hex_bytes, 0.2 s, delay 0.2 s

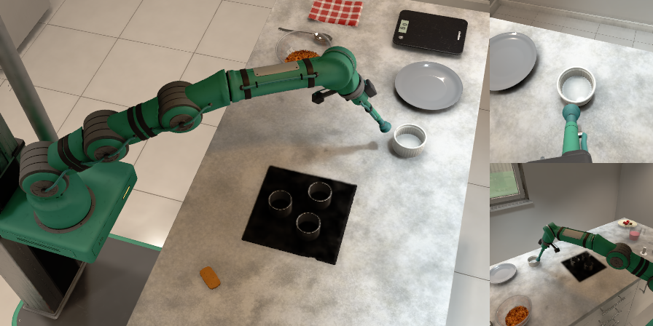R 310 1331 1088, 50 86 9, 17 0 -99, 40. Camera 2320, -5 80 59, 100 6 0

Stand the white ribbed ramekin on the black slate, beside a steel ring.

8AD8539537E9919807000
